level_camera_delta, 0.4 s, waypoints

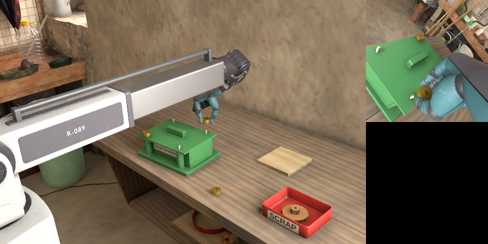R 35 601 1308, 1 100 0, -92 1 40, 20, tips 15 29 122, 23 62 123, 6 65 123, -8 28 65, -17 31 57. Base. Camera 743, -3 42 91, 100 7 0

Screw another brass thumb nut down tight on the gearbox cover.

R500503500501500501485t502522492i498488497m500489495r500500499l501500501 B500500500
